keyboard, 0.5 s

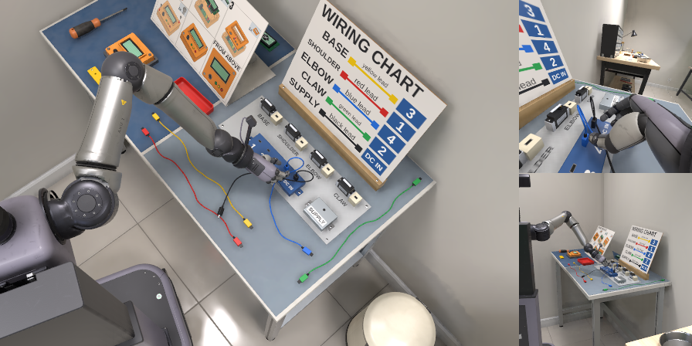R 88 1210 574, 58 73 35, 57 -6 -82, 14, tips 12 21 104, 13 58 105, 6 37 62, -8 34 55. Base. Camera 1286, 2 91 42, 100 -2 0

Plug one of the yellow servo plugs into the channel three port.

> a30 r8 w14 k4 e10 j10
